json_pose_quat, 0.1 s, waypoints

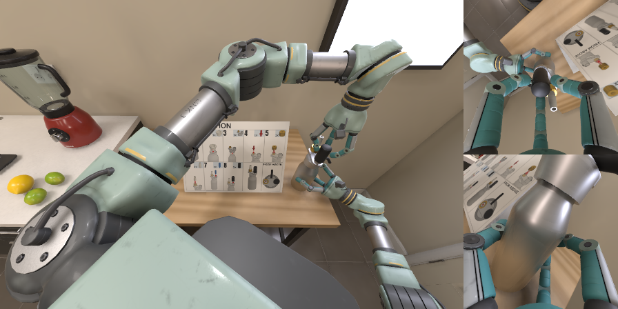R 596 -9 895, 20 98 3, 98 -20 -2, 62, tips 0 -63 146, 16 21 143, -18 22 143. L 550 -22 1078, 0 0 -100, -46 89 0, 38, tips 0 27 147, 23 -14 147, -23 -14 147. Base. Head 33 47. Camera 93 42 1426, 57 37 -73, 54 -84 0
{"right": {"position": [0.596, -0.009, 0.895], "rotation": [0.458, -0.546, -0.434, -0.551], "gripper": 0.062, "thumb": [0.000, -0.063, 0.146], "index": [0.016, 0.021, 0.143], "middle": [-0.018, 0.022, 0.143]}, "left": {"position": [0.550, -0.022, 1.078], "rotation": [0.001, -0.237, 0.971, 0.001], "gripper": 0.038, "thumb": [0.000, 0.027, 0.147], "index": [0.023, -0.014, 0.147], "middle": [-0.023, -0.014, 0.147]}, "base": [0.000, 0.000, 0.000], "head": [0.571, 0.820]}

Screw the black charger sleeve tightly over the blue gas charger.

{"right": {"position": [0.596, -0.010, 0.891], "rotation": [0.456, -0.548, -0.435, -0.550], "gripper": 0.048, "thumb": [0.001, -0.036, 0.145], "index": [0.013, 0.008, 0.140], "middle": [-0.023, 0.003, 0.142]}, "left": {"position": [0.550, -0.022, 1.077], "rotation": [0.002, -0.235, 0.972, 0.003], "gripper": 0.033, "thumb": [0.000, 0.023, 0.147], "index": [0.019, -0.011, 0.146], "middle": [-0.019, -0.011, 0.147]}, "head": [0.556, 0.826]}
